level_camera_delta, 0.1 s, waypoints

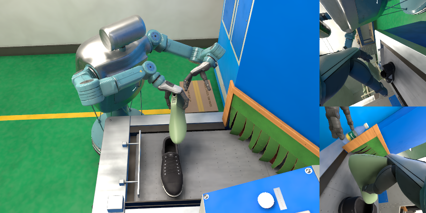R 57 916 867, 17 92 -36, 95 -25 -18, 54, tips 16 11 125, 21 81 125, 4 80 125. L 166 937 1008, -1 54 -84, 100 0 -2, 96, tips 15 12 123, 21 -106 124, 4 -106 125. Camera 1135, -2 73 69, 100 3 0

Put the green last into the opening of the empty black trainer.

R478490500506505487486t502548484i499468491m500484495 L508500497497502500500
